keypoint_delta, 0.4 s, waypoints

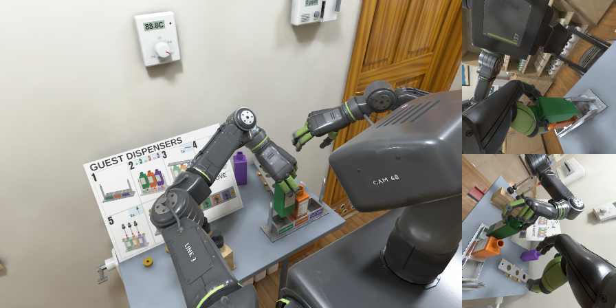R 216 473 699, -20 90 38, -97 -14 -19, 64, tips 15 7 124, 24 86 125, 7 86 125, -10 40 66, -21 39 59. L 132 543 604, 41 88 23, -49 0 87, 40, tips 15 -19 124, 24 -74 125, 6 -74 125, -10 -42 56, -22 -42 51. Base. Camera 1625, -2 58 82, 100 4 0

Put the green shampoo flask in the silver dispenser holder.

R500500500505501501496500499t500500500i500500500m500500500r500500499l500500500 L501524500505500488491500513t502472493i499515497m499514496r500500500l501501501 B500500500
